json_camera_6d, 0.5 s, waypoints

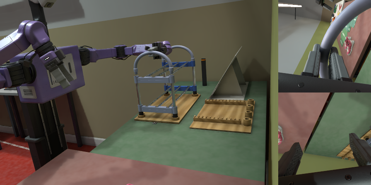R -271 -43 914, 50 82 29, -13 -26 96, 94. L 66 -219 1327, -46 27 -85, 11 96 24, 21. Base. Camera 543, -12 -95 -27
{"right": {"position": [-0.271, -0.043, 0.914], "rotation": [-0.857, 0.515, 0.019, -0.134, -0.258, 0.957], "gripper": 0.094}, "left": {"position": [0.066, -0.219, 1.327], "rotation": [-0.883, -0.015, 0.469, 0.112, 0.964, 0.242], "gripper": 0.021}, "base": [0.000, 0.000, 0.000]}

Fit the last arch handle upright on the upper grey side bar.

{"right": {"position": [-0.271, -0.042, 0.914], "rotation": [-0.861, 0.507, 0.020, -0.130, -0.259, 0.957], "gripper": 0.094}, "left": {"position": [0.069, -0.193, 1.336], "rotation": [-0.883, -0.015, 0.468, 0.111, 0.964, 0.241], "gripper": 0.000}, "base": [0.000, 0.000, 0.001]}
